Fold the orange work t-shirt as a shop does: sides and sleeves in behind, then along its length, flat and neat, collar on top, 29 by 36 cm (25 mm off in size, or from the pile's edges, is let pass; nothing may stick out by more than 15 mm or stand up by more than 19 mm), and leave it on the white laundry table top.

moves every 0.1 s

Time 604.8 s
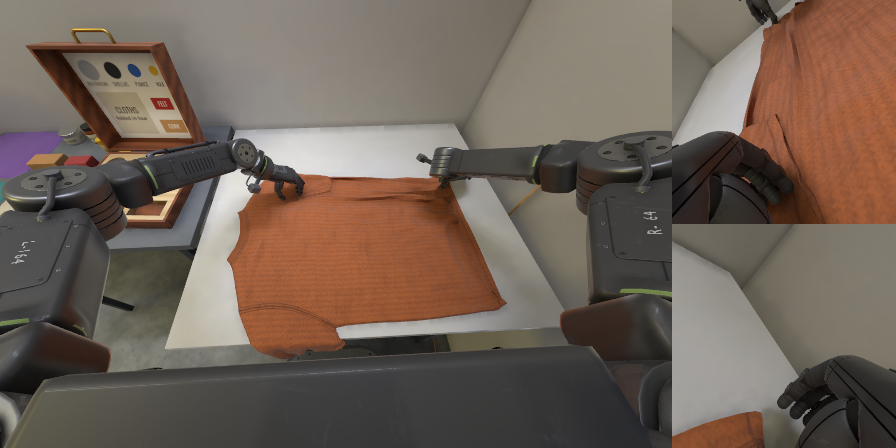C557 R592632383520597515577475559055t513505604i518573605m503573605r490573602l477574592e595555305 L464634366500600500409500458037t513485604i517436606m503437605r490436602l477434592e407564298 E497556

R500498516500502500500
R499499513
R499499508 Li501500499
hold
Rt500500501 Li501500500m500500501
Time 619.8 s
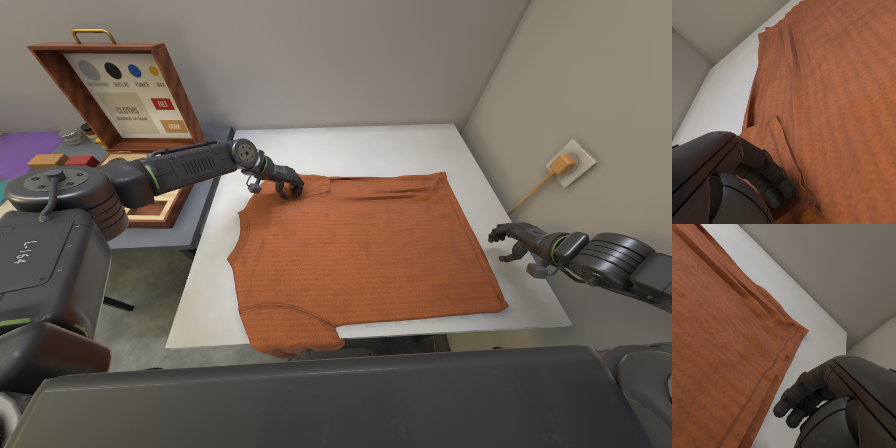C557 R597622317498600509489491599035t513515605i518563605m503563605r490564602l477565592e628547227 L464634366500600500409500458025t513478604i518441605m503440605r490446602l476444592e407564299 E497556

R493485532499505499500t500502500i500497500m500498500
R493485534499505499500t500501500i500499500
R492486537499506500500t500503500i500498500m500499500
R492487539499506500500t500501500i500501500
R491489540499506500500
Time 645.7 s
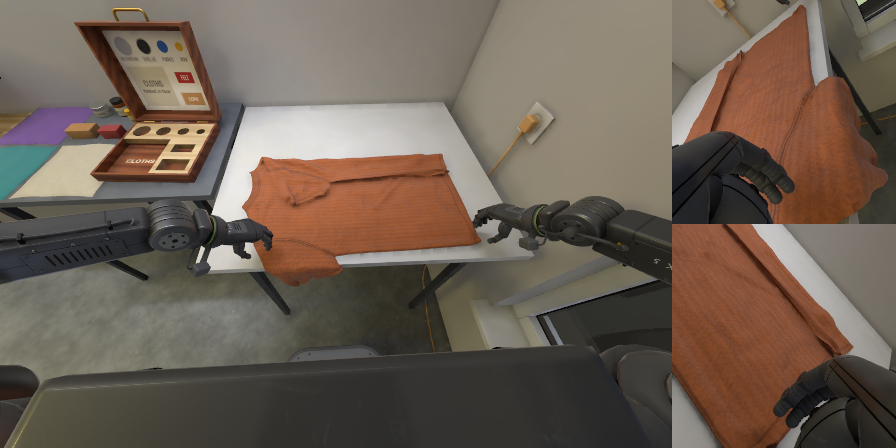C557 R595625328500600500465500594037t512515605i518564605m503564606r489564602l477565592e630551243 L451626314500600500416500446036t512485604i518436606m503436605r489436603l477435592e376554261 E497556

hold
hold
R500502499 L500502499
R499505499501501500500 L501504499
R499509499 L501507499501500499500
R499511499502501501500 L501509499
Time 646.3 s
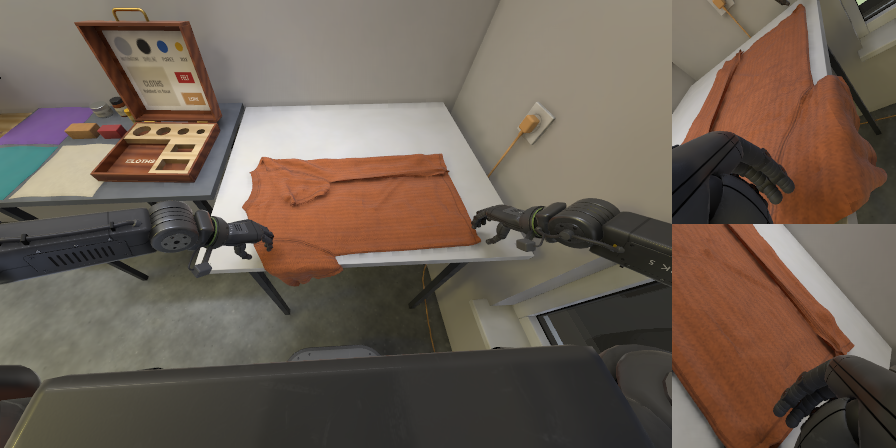C557 R595626328500600501466499594037t512515605i518564605m503564606r489564602l477565592e630552244 L451627314500600500416500446036t512485604i518436606m503436605r489436603l477435592e376554262 E497556

R499512500 L501510499501500498500
R499512499502501501500 L501511498
R498512499 L501511498501500498500
R498511499501501500500 L501511498
R498510499501501500500 L500509498
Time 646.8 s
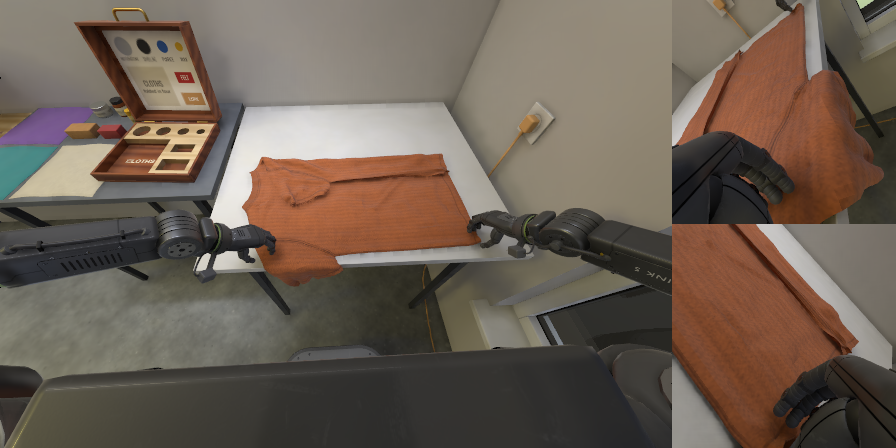C557 R594632329499600503467497594037t512515605i518564605m503564606r489564602l477565592e629553246 L452632313503600502416503446036t512485604i518436606m503436605r489436603l477435592e376556262 E497556

R499509499 L500507499501499499500
R499505499501501500500 L500504499
R500502499 L500502499
hold
hold
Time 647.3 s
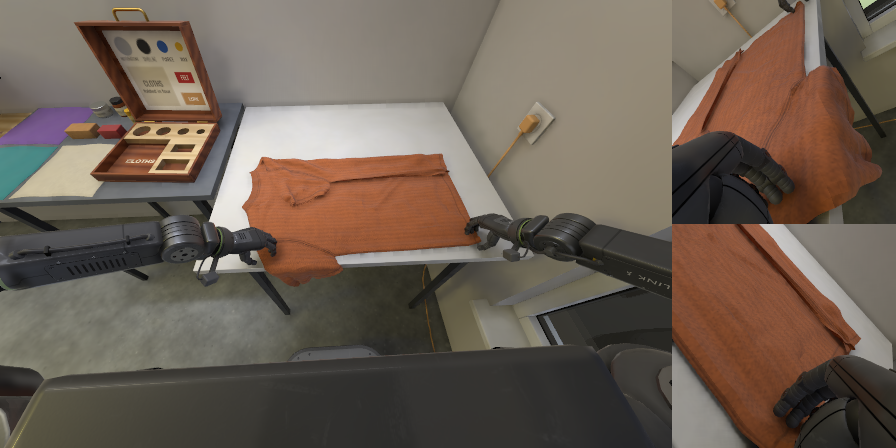C557 R594634328499600504468496595037t512515605i518564605m503564606r489564602l477565592e629553247 L452634313503600502417504445036t512485604i518436606m503436605r489436603l477435592e376558263 E497556

hold
L500500499
R500500500 L500501499
R499501500 L500502499
hold
R499502499 L500502499
L500502499
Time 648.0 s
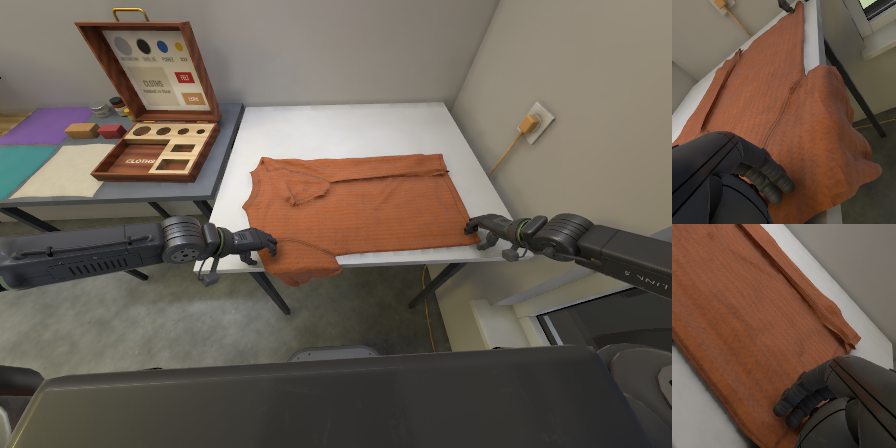C556 R594635329499600504468496595036t512515605i518564605m503564605r489564602l477565592e629553247 L452635313503600502417504445036t512485604i518436606m503436605r489436603l477435592e376558263 E497556

R500501499 L500503499
hold
Rm500499500
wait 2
Rt500506500i500495500m500494500r500496500l500496500 Lt500494500i500506500m500505500r500506500l500505500
L500502500
R500501500i500495500m500494500r500495500l500496500 Li500506500m500505500r500506500l500505500
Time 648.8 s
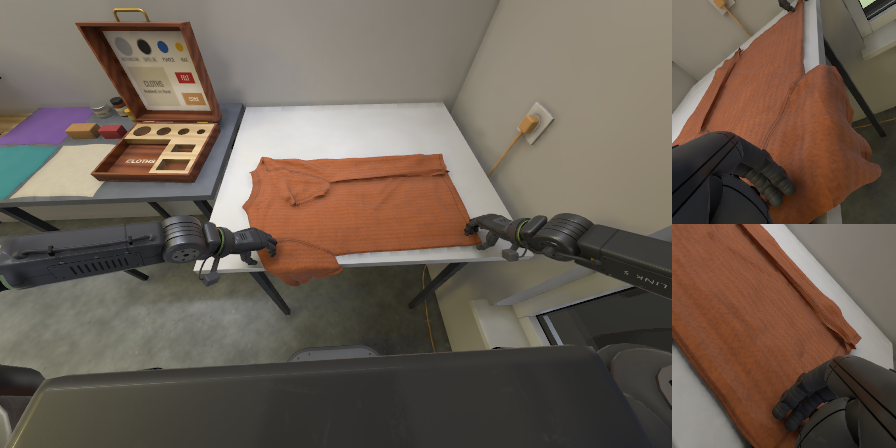C556 R594635329499600504468496595030t512517605i518560605m503560606r489562602l477563592e629553248 L452635314503600502417504445032t512484605i518440606m503440605r489440603l477438592e377558264 E497556

Rt500506500i500495500m500494500r500496500l500495500 L500501500i500506500m500505500r500506500l500505500
Rt500506500i500495500m500494500r500496500 Lt500495500i500506500m500505500r500506500l500505500
Rt500507500i500495500m500494500r500496500l500495500 Lt500495500i500507500m500505500r500506500l500505500
R500500499t500507500i500495500m500494500r500496500l500495500 Lt500495500i500507499m500505500r500506499l500505500
Rt500508499i500495500m500494499r500496500l500494500 Lt500495500i500508499m500505500r500506499l500505500
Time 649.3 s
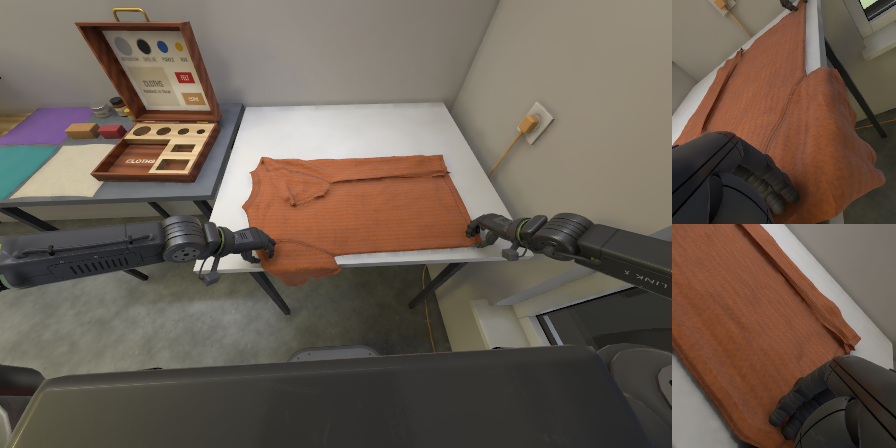C556 R594635329499600504468496595018t512522605i518553605m503552606r489555602l476556592e629553248 L452634314504600503417504445019t512477605i518447606m503446605r489448602l477445592e377558263 E497556

Rt500508499i500494500m500494499r500496500l500494500 Lt500495500i500508499m500505500r500506500l500505500
R499501499t500507500i500494500m500494500r500496500l500494500 L499502498t500495500m500505500r500505500l500505500
Rt500506500i500494500m500495500r500496500l501494500 Lt500495500i500506500m500505500r500505500l500505500
Rt500506500i499493500m500494500r500496500l501494500 Lt500495500i500506500m500505500r500506500l501505500
R500501499t500508499i499493499m500494499r500496500l500494500 Lt500494500i500507499m500505500r500505500l501505500
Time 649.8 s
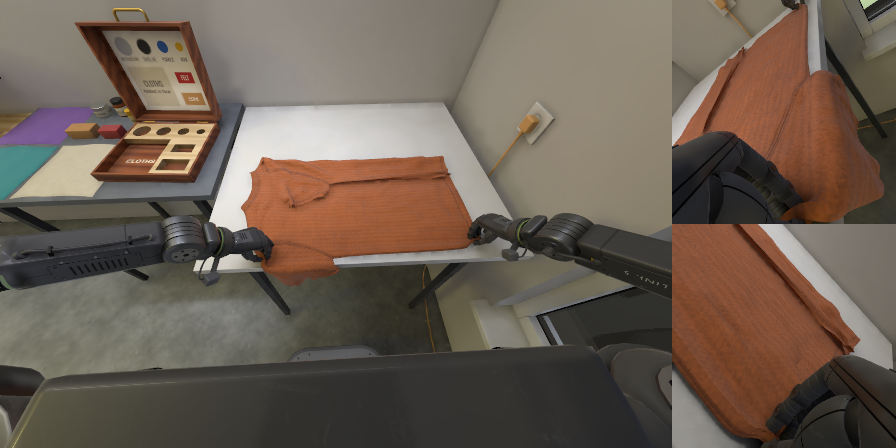C556 R594635329499600504468496595003t513530606i518547606m503546606r489549602l477547592e629553248 L452634314504600503417505445005t512471605i518454606m503453606r489457602l476453592e376558263 E497556

Rt500508499i500492498m500493499r500496500l500494500 Lt500494500i500508498m500506500r500505500l500505500
Rt500507499i500495499m500497499r500494500l500495500 Lt500493500m500506500l500505500
Rt501514496i499492497m501496498r500491500 Lt500493499i499503499m500501499l500504500
Rt501521493i498489496m501494497 L499502499t501488496i499507497m500504498
R500501499t502524491i498487495m501493497 Lt502481493i498510496m500506497
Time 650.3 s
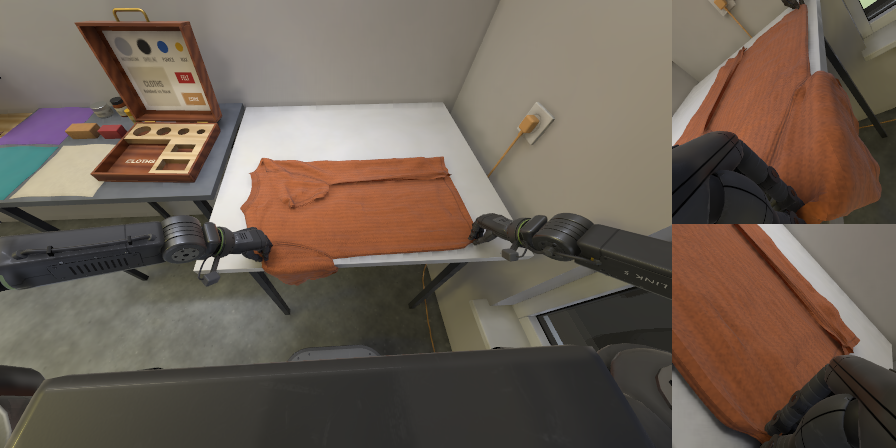C556 R594634329499600504468496595000t513531606i518544606m503543606r489540602l477540592e629553248 L452634314504600503417504445000t512469606i518458606m503456606r489461602l477460592e376558263 E497556

Lt503477491i498513494m501508497
Ri500487495 Lm501507497
Rt503524491 L500502499
Li497512495
R500501500 L501502499
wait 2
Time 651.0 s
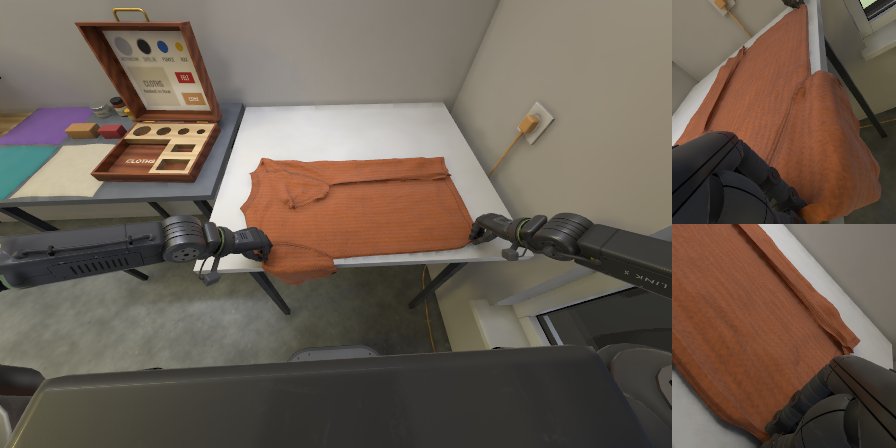C556 R594634329499600504468496595000t513531606i517544606m503542606r489539602l477540592e629553248 L453634314503600503417504445000t512469606i520459605m504457606r489461602l477460592e377558263 E497556

R500501500 L501502500
R500501501
hold
hold
R499501501 L501502499
hold
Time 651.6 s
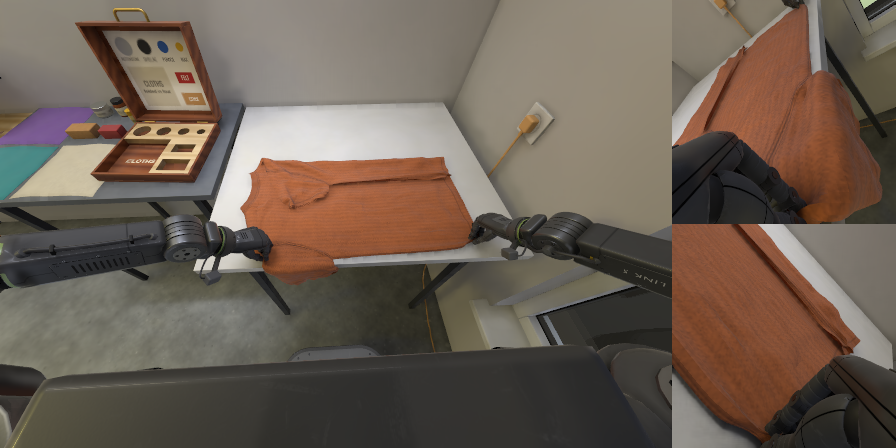C556 R594634330499600504468496595000t513531606i517544606m503542606r489539602l477540592e629554248 L453634314503600503417504445000t512469606i520459605m504457606r489461602l477460592e377558264 E497556

hold
hold
L500501499
hold
L500502499
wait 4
L500497500
R500500499 L500493501499501501500
R500500499500501500500 L500488502
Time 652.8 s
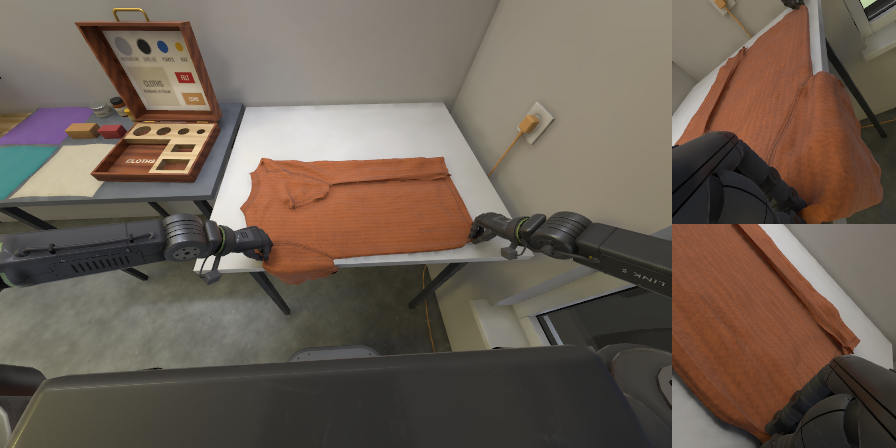C556 R594634330499600504468496595000t513531606i517544606m503542606r489539602l477540592e629554248 L453634314503600502416504445000t513469606i520459605m504457606r489461602l477460592e377558264 E497556

L500485503499500501500
R500499499 L500483504499500501500
R500499500499501500500 L499483506499500502500
R500499500499502500500 L499482507499500502500
R500498500 L499483509499500502500
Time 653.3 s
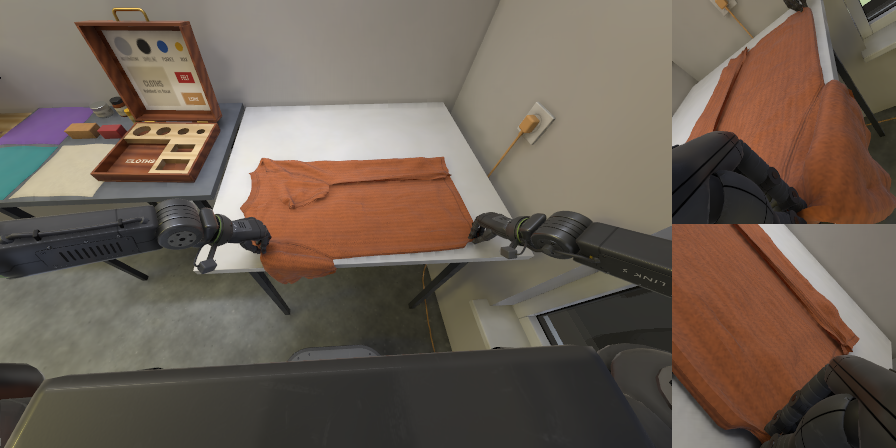C557 R594634330499600503470497595000t513531606i517544606m503543606r489539602l477540592e629554248 L453627316501600501416501445000t513469606i520459605m504457606r489462602l477460592e377555264 E497556

R500498499500502500500 L499483511
R500498499 L498483513
R500498499500502500500 L498483517
R500497499 L498484520
R500497499499502500500 L499486522
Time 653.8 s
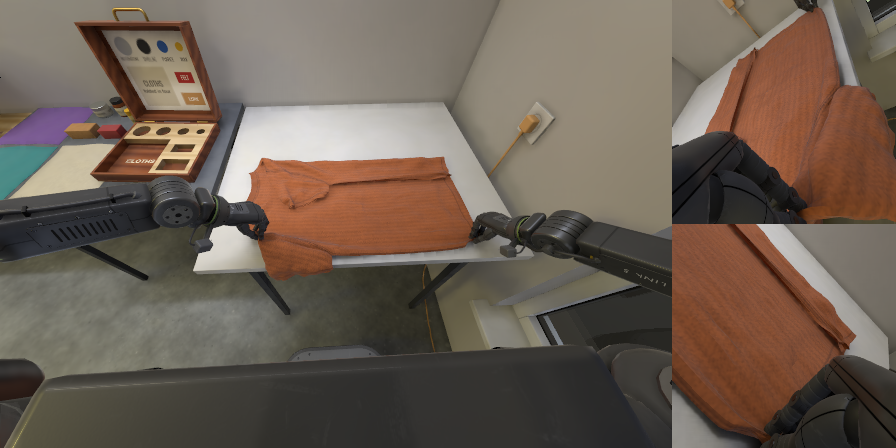C557 R594634330499600503472497596000t513531606i517544606m503543606r489539602l477540592e629553248 L452620322500600500416500445000t512469606i520459605m504457606r489462602l477460592e378552267 E497556

R500498499499502500500 L499489523
R500498499499502500500 L499493523e508495514
R500498499 L498498523e509496516
R500497499500502500500 L498503523
R500497499500502500500 L498507523
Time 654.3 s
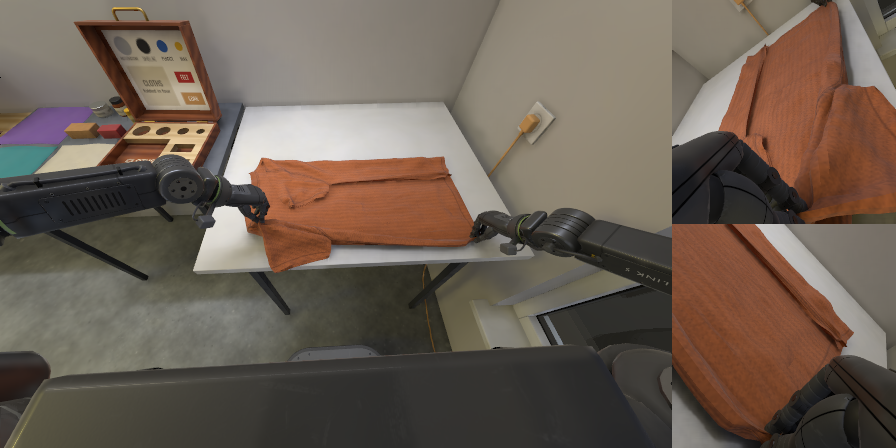C557 R594633329499600502474498597000t513531606i517544606m503543606r489539602l477540592e629553247 L451617332500600500416500446000t512468605i520460605m504457606r489462602l477460592e381550272 E497556

R500498499499502500500 L499511522
R500498499499502500500 L499512521
R500498499 L499513518
R500498499500502500500 L499513516
R500498499 L499513514
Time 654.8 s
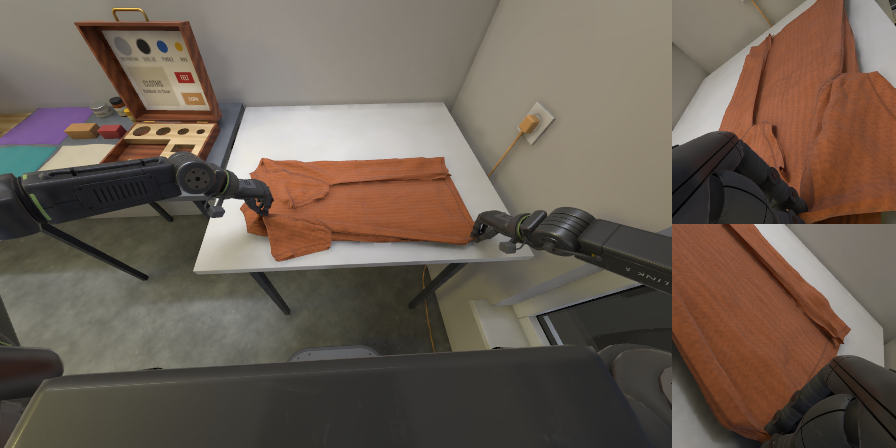C557 R594632329499600501477499597000t513531606i517544606m503543606r489539602l477540592e629553247 L451623342500600499416500446000t512468605i520460605m504457606r489462602l477460592e385553279 E497556

R500498499 L499513512
R500498499499501500500 L499514510
R500498499 L499514508
L499512506
R500498499500501499500 L499510504
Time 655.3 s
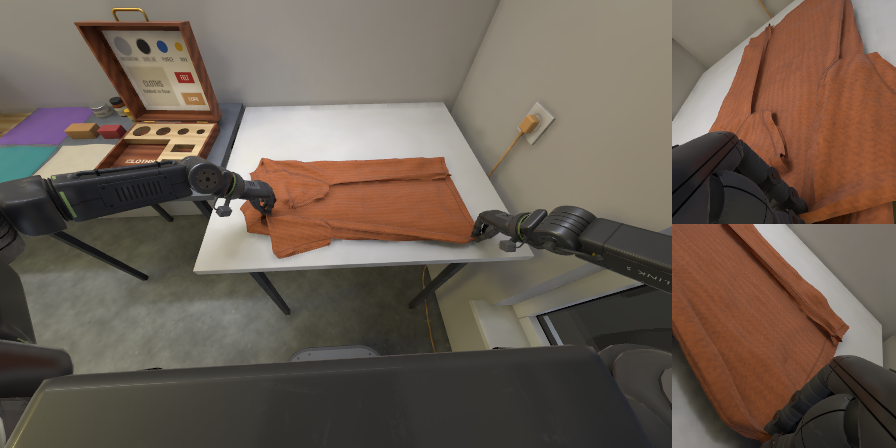C557 R594632329499600500479500598000t513531606i517544606m503543606r489539602l477540592e629553247 L451628346500600499416500445000t512468605i520460605m504457606r489462602l477460592e388556282 E497556

L499507503
hold
hold
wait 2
Lt503482493i497508497m500504498r500498500l499498500
Lt502496497i498497500m500494499r500493500l498490501
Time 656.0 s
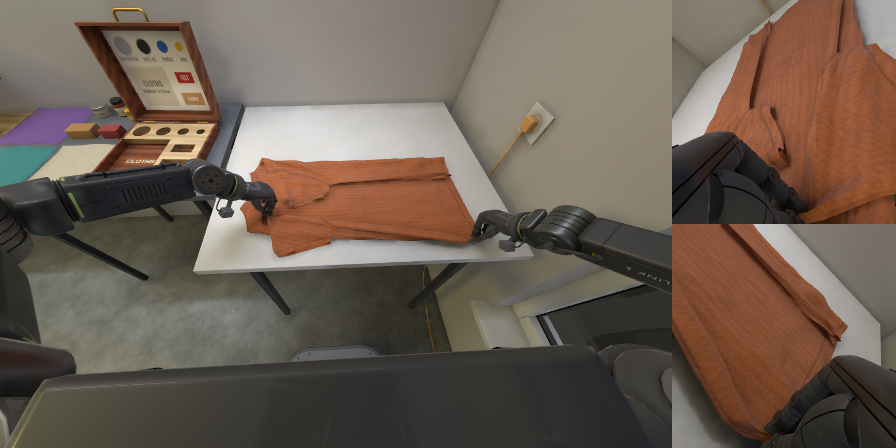C557 R594631329500600500479500598000t513531606i517544606m503543606r489539602l477540592e629553247 L451631348500600500416500445000t511468605i519459605m503457606r489461602l476459592e388558283 E497556

Lt501512499i499483501m500482500r499480501l498481501
Lt502517499i500479501m500480500r500480500l501477500
Lt501519500i499479499m500486500
Lt500510500i499488499m500493500r501491499l502492499
Li500496499m500498500r500494500l501497499
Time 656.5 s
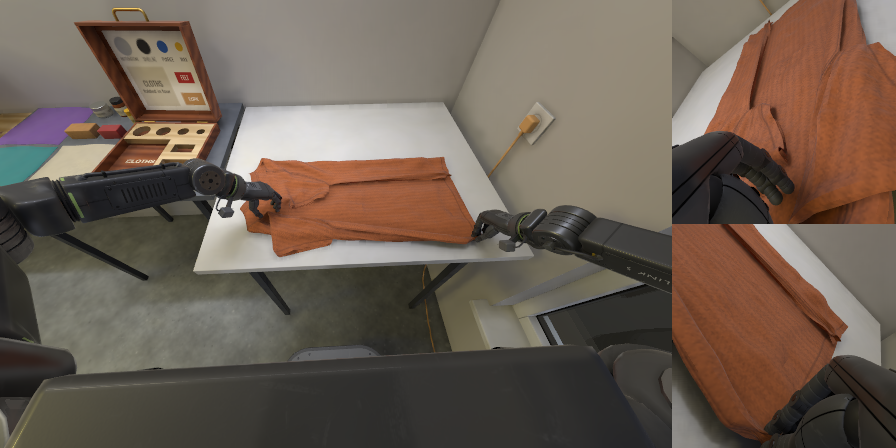C557 R594631329500600500479500598000t513531606i517544606m503543606r489539602l477540592e629553247 L450631348500600500416500445037t512485604i517436605m503437605r489438602l477435592e388558283 E497556

hold
hold
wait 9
L499497499
L499493498500499500500
L499488498500497500500e499490500
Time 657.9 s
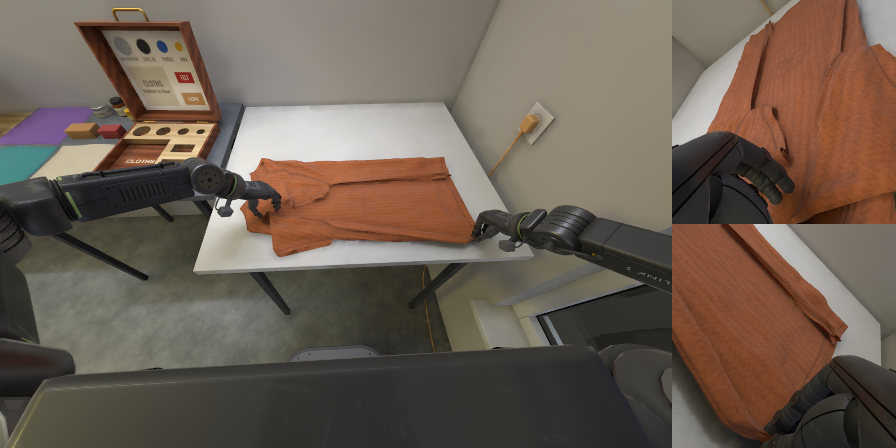C557 R594631329500600500479500598000t513531606i517544606m503543606r489539602l477540592e629553247 L450630348500600500417500445037t512485604i518437605m503436605r489436602l477434592e388557282 E497556

L499486498500496500500
L499484498500495500500
L499483497500494500500
L499483496500494500500
L499484495500493500500
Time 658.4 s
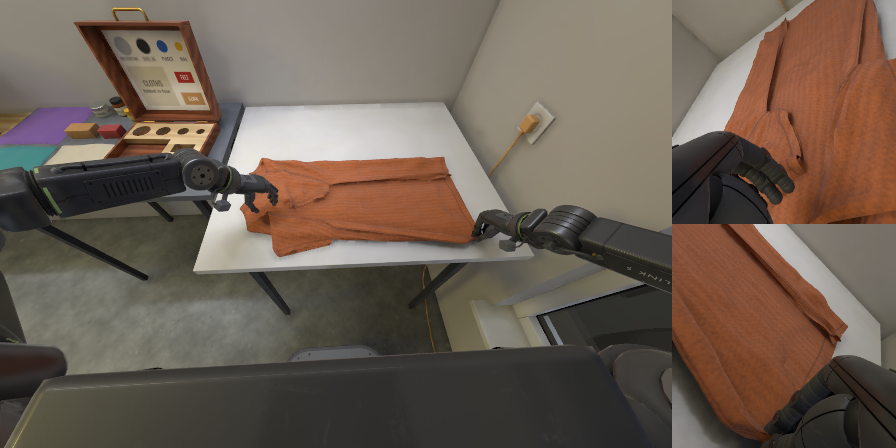C557 R594631329500600500479500598000t513531606i517544606m503543606r489539602l477540592e629553247 L450623347500600500421500438037t512485604i518437605m503436605r489436602l477434592e386552281 E497556

L500487494500492500500
L501489493500488500500
L503492490500484500500
L505493485500481500500
L507495480500479500500
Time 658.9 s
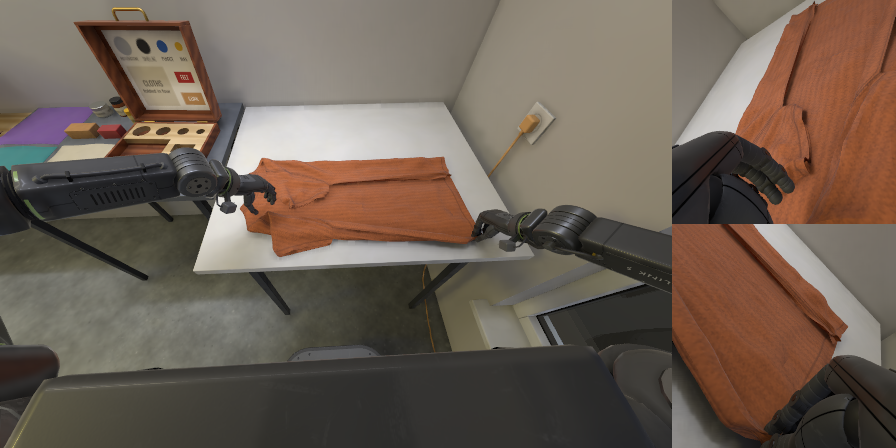C557 R594631329500600500479500598000t513531606i517544606m503543606r489539602l477540592e629553247 L451619343499600500436499423037t512485604i518437605m503436605r489436602l477434592e385549278 E497556

L509495476500477500500
L511496473500476500500
L512496472500475499500e499505499
L512497473500476499500
L512498475501477500500
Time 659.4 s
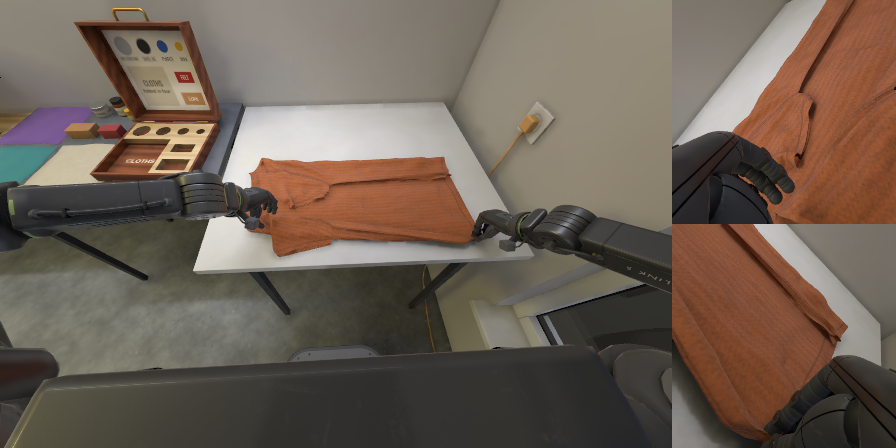C557 R594631329500600500479500598000t513531606i517544606m503543606r489539602l477540592e629553247 L456617332500600500466499406037t512485604i518437605m503436605r489436602l477434592e383551276 E497556

L511500477501478500500
L510503479501480500500
L509506480501481500500
L509509482501483500500
L509511483501484500500e516510518
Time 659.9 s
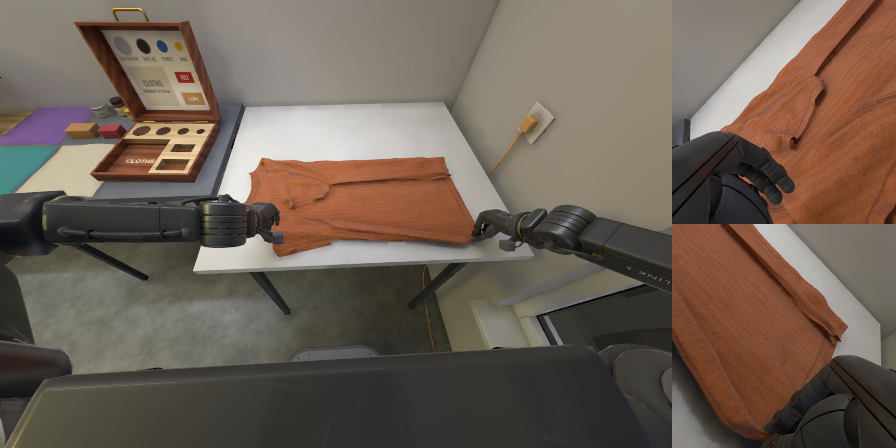C557 R594631329500600500479500598000t513531606i517544606m503543606r489539602l477540592e629553247 L461620323500600501495501400037t512485604i518437605m503436605r489436602l477434592e387556281 E497556

L509513484501485500500e518507520
L509513485501486500500e521496524
L508513487501487500500e529479530
L507512488501489500500e535467532
L505511490500490500500e539465530
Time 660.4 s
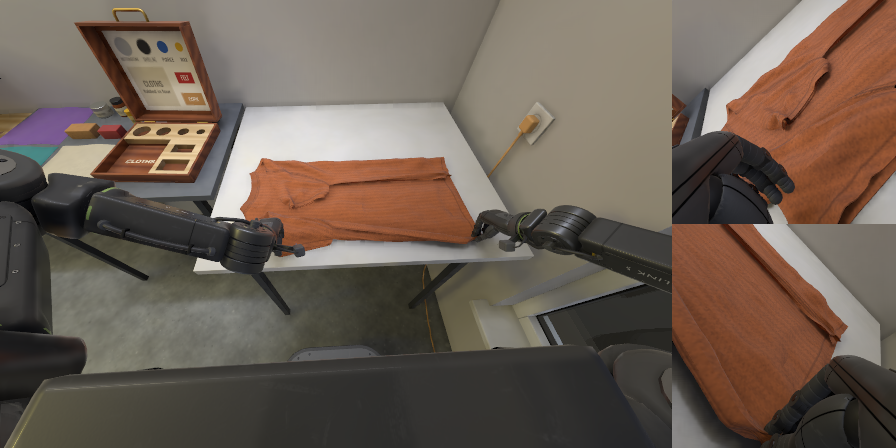C557 R594631329500600500479500598000t513531606i517544606m503543606r489539602l477540592e629553247 L464626318500600503514503401037t512485604i518437605m503436605r489436602l477434592e397552292 E497556

L503509493500492500500e533472523
hold
hold
hold
hold
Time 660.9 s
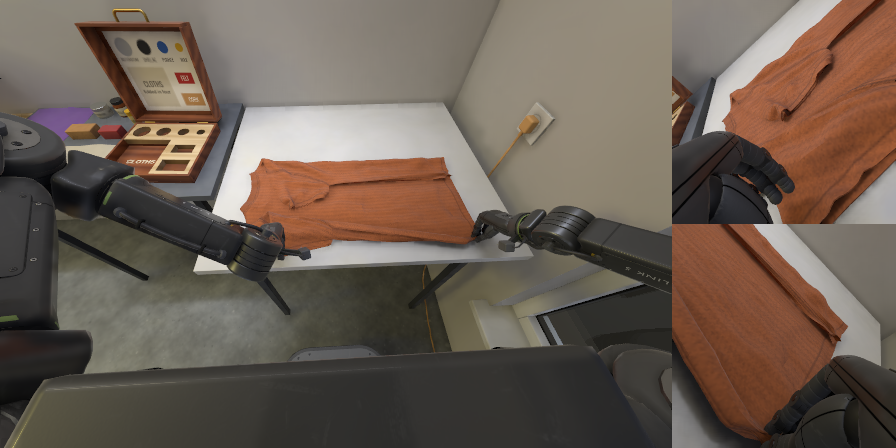C557 R594632329500600500479500598000t513531606i517544606m503543606r489539602l477540592e629553247 L465628317500600503520503402037t512485604i518437605m503436605r489436602l477434592e405545298 E497556

hold
L499502499
L499505500
L499508500501501500500
L499510501
L499511501501501500500
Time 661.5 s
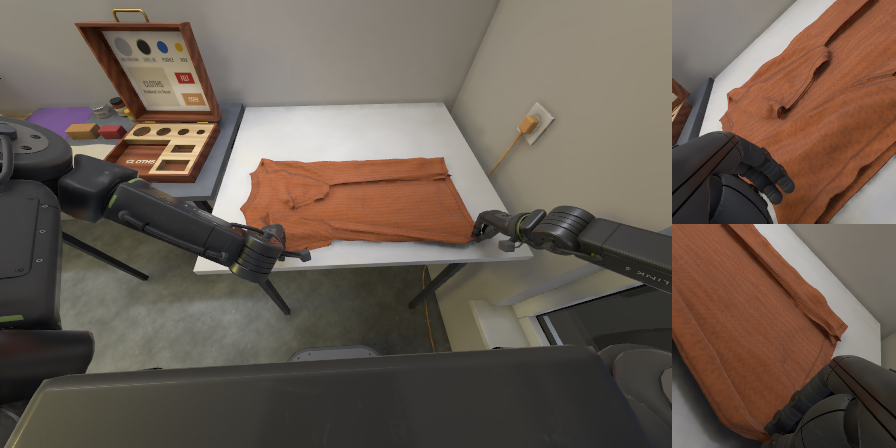C557 R594632329500600500479500598000t513531606i517544606m503543606r489539602l477540592e629553247 L465630317499600503519503402037t512485604i518437605m503436605r489436602l477434592e405547299 E497556

L499511502501501500500
L499510501
L499508501501501500500
L499506500
hold
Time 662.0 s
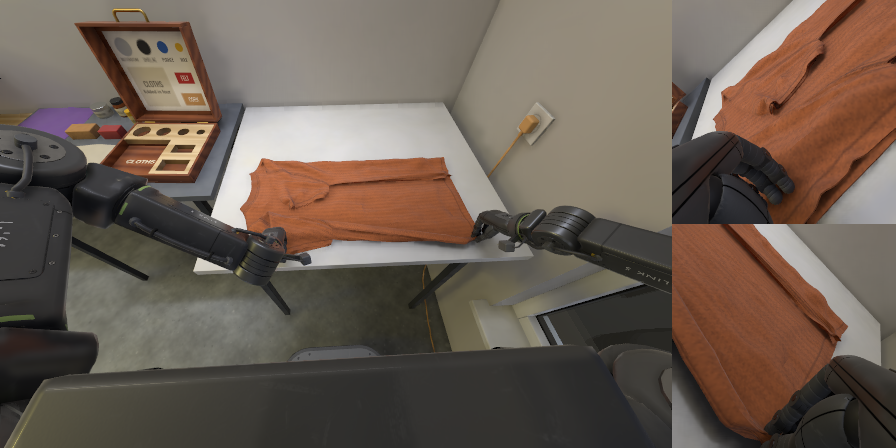C557 R594632329500600500479500598000t513531606i517544606m503543606r489539602l477540592e629553247 L465634318499600504518504402037t512485604i518437605m503436605r489436602l477434592e406551299 E497556

hold
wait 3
L500501499
L499502499
L499502499
L499502499
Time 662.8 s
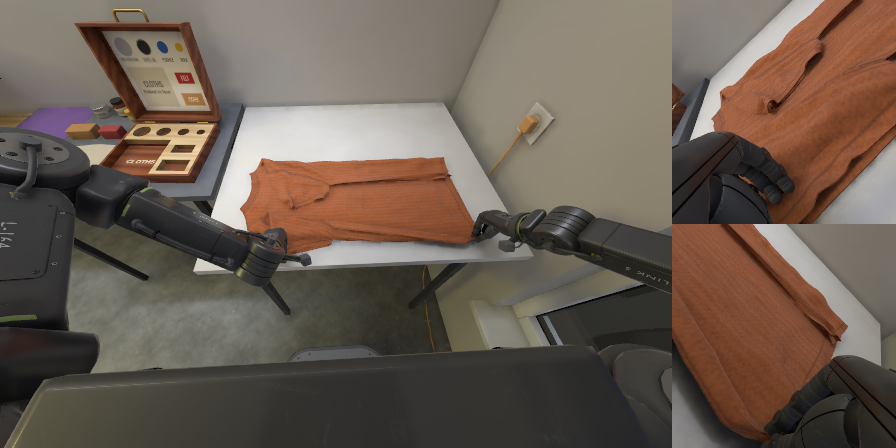C557 R594632329500600500479500598000t513531606i517544606m503543606r489539602l477540592e629553247 L465635318499600504518504402037t513485604i518437605m503436605r489436602l477434592e406551299 E497556

hold
L499502499
Lt500499500
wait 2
Lt500495500i500505500m500505500r500506500l500506500
L499502500
Lm500505500r500506500l500506500
Lt500495500i500504500m500505500r500506500l500505500
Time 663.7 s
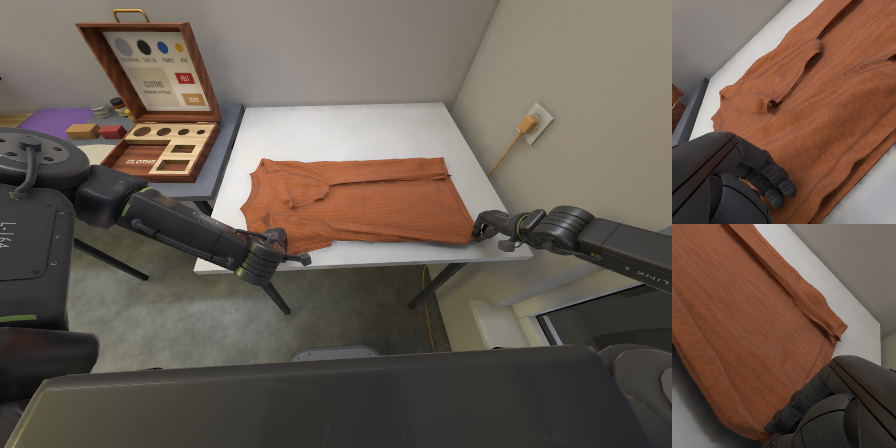C556 R594632330500600500479500598000t513531606i517544606m503543606r489539602l477540592e629553248 L465635318499600504518504402030t512484604i518441605m503441605r489442602l477441592e406551299 E497556

L499501500t500495500i500504500m500505500r500506500l500505500
Lt500495500i500504500m500505500r500506500l500505500
Lt500494500i500504500m500505500r500506500l500505500
Lt500494500i500504500m500505500r500506500l500505500
Lt500493500i500505500m500505500r500506500l500505500
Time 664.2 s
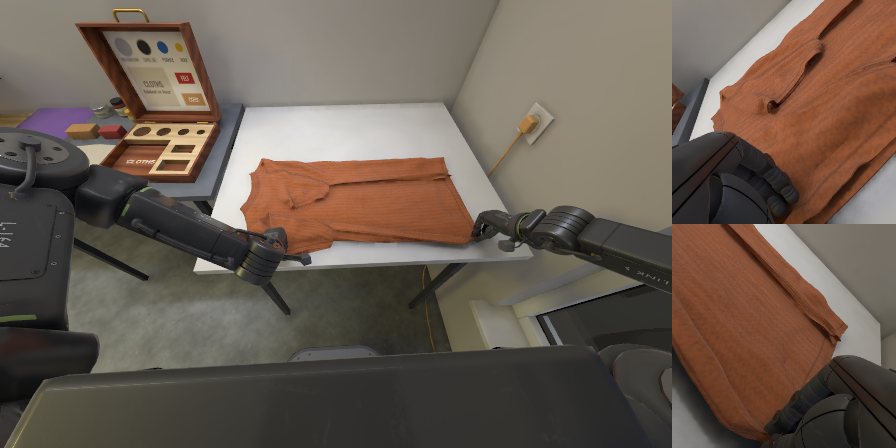C556 R594632329500600500479500598000t513531606i517544606m503543606r489539602l477540592e629553247 L465635318499600504518504402019t512479605i518447605m503449605r489451603l477448592e406551299 E497556

Lt500493500i500505500m500505500r500506500l500505500
Lt500493500i500505500m500505500r500506500l500505500
Lt501492499i500505500m500505500r501506499l500505500
Lt501492499i500505500m500505500r501506499l500505500
L499502499t500492499i500505500m500505500l501505500
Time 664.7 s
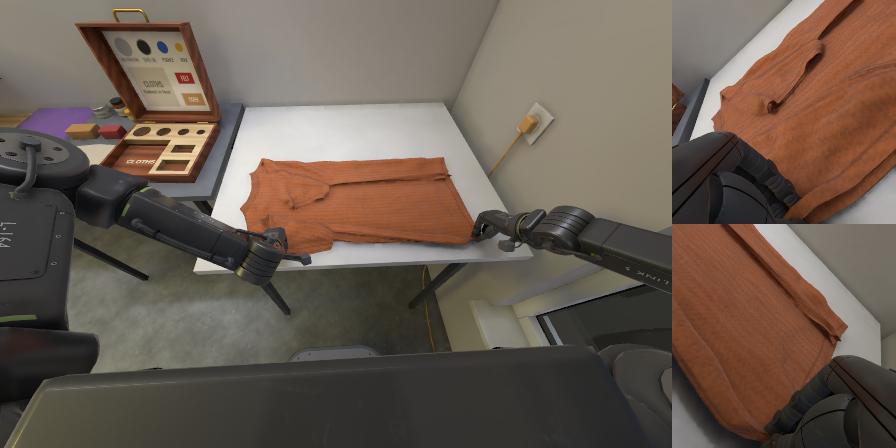C557 R594632329500600500479500598000t513531606i517544606m503543606r489539602l477540592e629553247 L465635318499600504518504402003t513470605i518454606m503456605r490460602l476456592e406551299 E497556

Li500505500m500505500l501505500
Lt500494500i500506499m500505500
Lt500492499i500506498m500501499
Lt500490497i499505498m500503499
L499502498t501483494i498509497m501505498
L499501499t502478491i498512495m501507497
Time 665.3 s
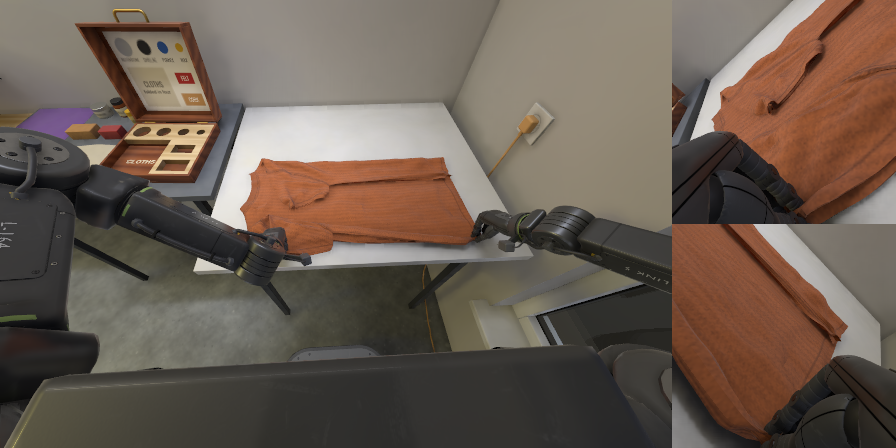C557 R594632329500600500479500598000t513531606i517544606m503543606r489539602l477540592e629553247 L465635318499600504518504402000t512469606i518457606m504458606r490462602l477460592e406551299 E497556

hold
L499502500
hold
L499501500
hold
hold
L499502501
hold
L499501501
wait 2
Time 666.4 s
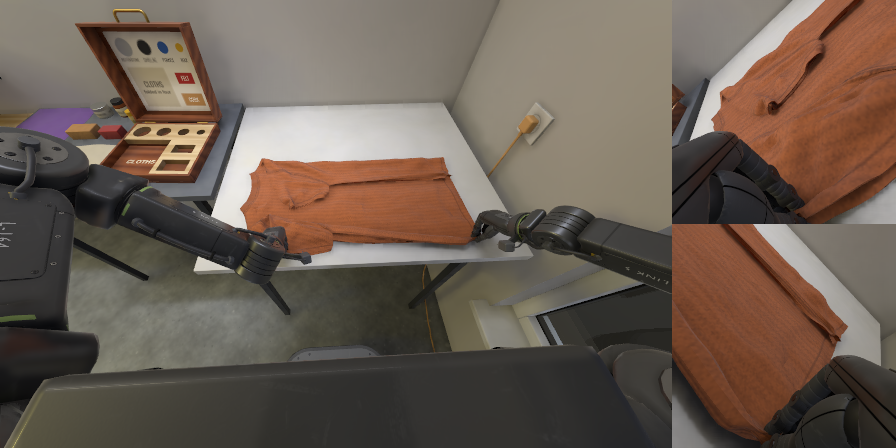C556 R594632330500600500479500598000t513531606i517544606m503543606r489539602l477540592e629553248 L465635319499600504518504402000t513469606i519457606m504458606r490462602l477460592e406551299 E497556

hold
hold
L498502500
hold
hold
L499501500
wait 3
L499498499
L499495499500501500500
L499490500499501500500
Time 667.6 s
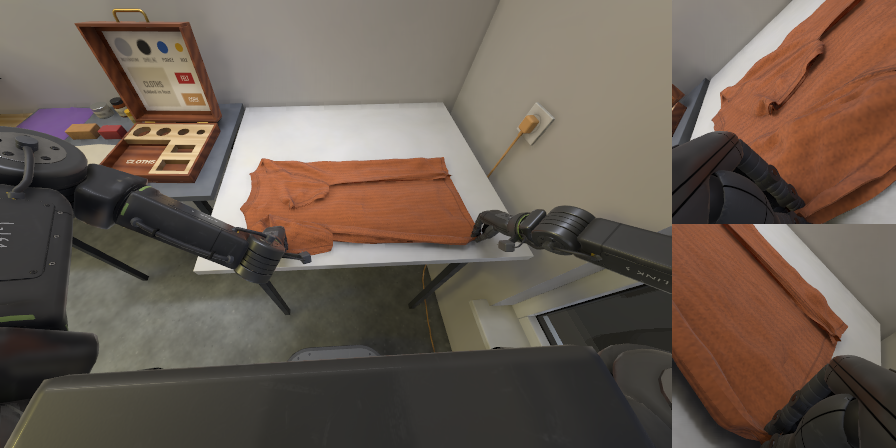C557 R594632329500600500479500598000t513531606i517544606m503543606r489539602l477540592e629553247 L465634319499600504518504402000t513469606i519457606m504458606r490462602l477460592e405551299 E497556

L499487500
L499484500
L499483500499501500500
L499482500498501500500
L499482500
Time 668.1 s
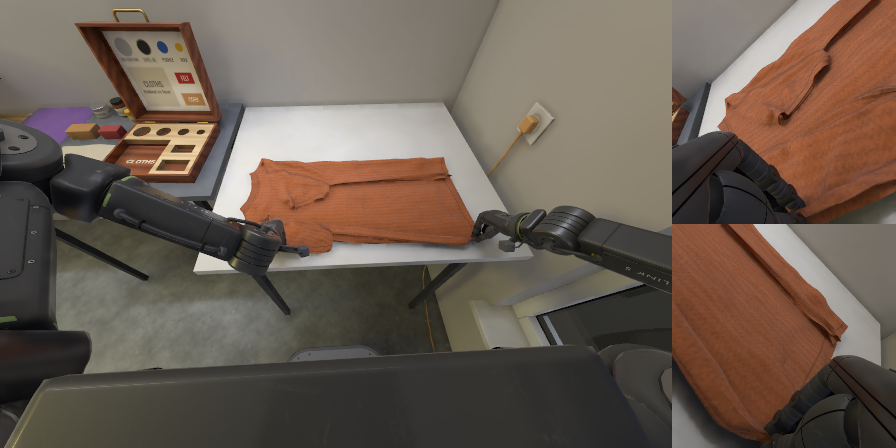C557 R594632329500600500479500598000t513531606i517544606m503543606r489539602l477540592e629553247 L465629319499600503517503401000t513469606i519457606m504458606r490462602l477460592e403546297 E497556

L499483500e497486496
L500484500499501499500e498486496
L500486500
L499488500499501500500
L499493499499500500500
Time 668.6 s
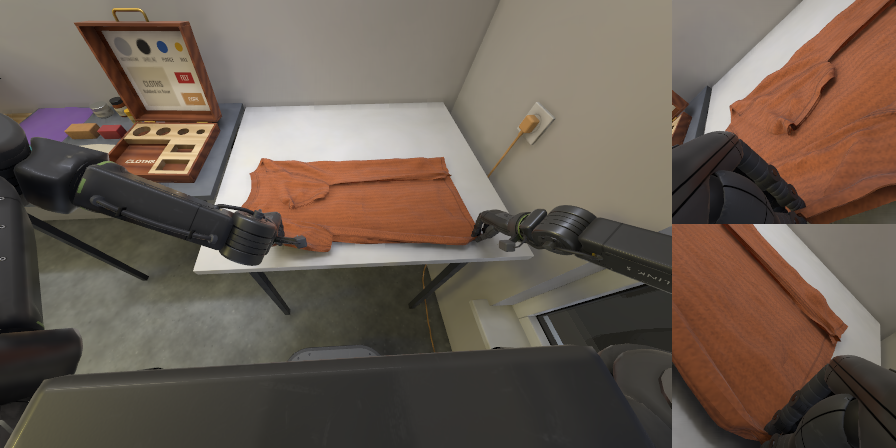C557 R594631329500600500479500598000t513531606i517544606m503543606r489539602l477540592e629553247 L465621320500600500515501401000t513469606i519457606m504458606r490462602l477460592e402540295 E497556

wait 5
L499500499
hold
hold
R499498500 L499495498
R500496500500501500500 L499490497500501500500
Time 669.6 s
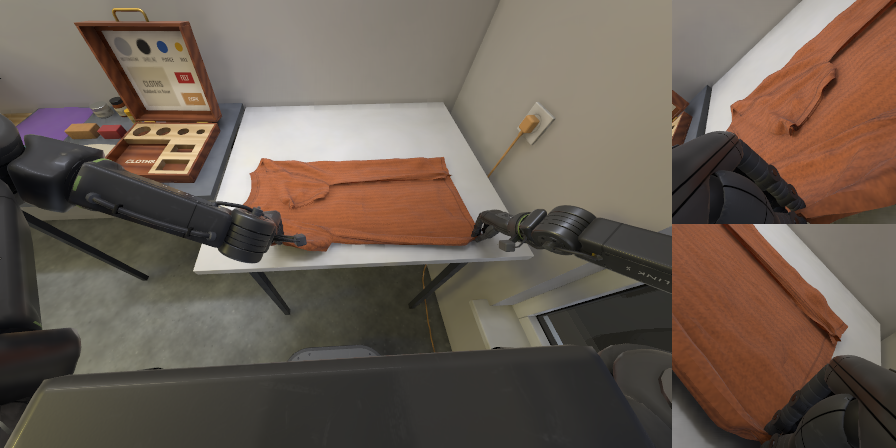C557 R594631329500600500479500598000t513531606i517544606m503543606r489539602l477540592e629553247 L465620320500600500515500401000t513469606i519457606m504458606r490462602l477460592e402540295 E497556

R500495500 L499485495
R500494500 L499483495
R499494500500501500500 L500482495500501500500
R499493501500502500500 L500481496
R499493502 L499480497500502500500e496484492
